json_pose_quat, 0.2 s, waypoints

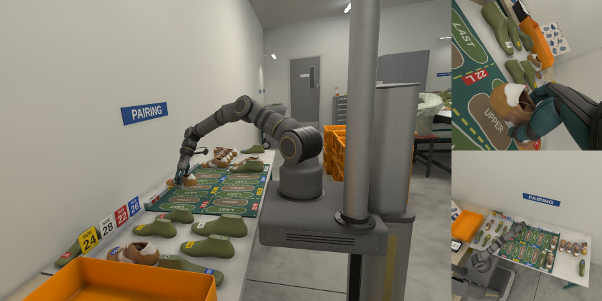R 556 -142 101, 24 0 -97, 0 100 -1, 44, tips 14 8 104, 18 64 105, 3 65 105. Base. Camera 86 724 464, 27 -93 -24, -96 -26 -9
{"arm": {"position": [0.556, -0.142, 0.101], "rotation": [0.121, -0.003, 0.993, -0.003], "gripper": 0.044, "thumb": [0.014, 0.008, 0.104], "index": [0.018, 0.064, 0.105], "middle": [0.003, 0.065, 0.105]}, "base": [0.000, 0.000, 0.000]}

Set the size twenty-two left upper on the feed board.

{"arm": {"position": [0.557, -0.141, 0.073], "rotation": [0.116, -0.002, 0.993, 0.002], "gripper": 0.029, "thumb": [0.015, 0.023, 0.103], "index": [0.018, 0.055, 0.104], "middle": [0.004, 0.059, 0.104]}}
